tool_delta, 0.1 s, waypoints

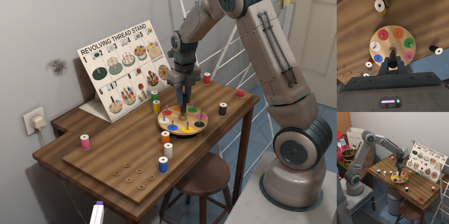R 55 665 1103, 1 100 0, 83 -1 55, 21. Camera 1580, 0 54 84, 100 0 0

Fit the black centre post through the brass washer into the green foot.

R500500499500500497479
